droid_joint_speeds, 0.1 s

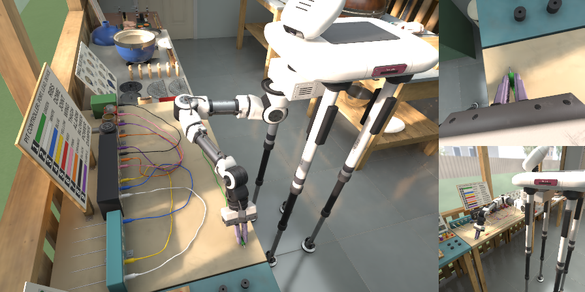R joints 13 94 -96 123 79 -54 22, 506 415 15, -2 50 -86, 100 3 0, 11. Torso joints 604. Base. Camera 766 849 882, -25 -70 -67, -96 29 5

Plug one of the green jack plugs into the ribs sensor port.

[0.02, 0.06, 0.12, 0.00, 0.12, -0.07, 0.00, 1.00, 0.001, 0.000, 0.000, 0.00]
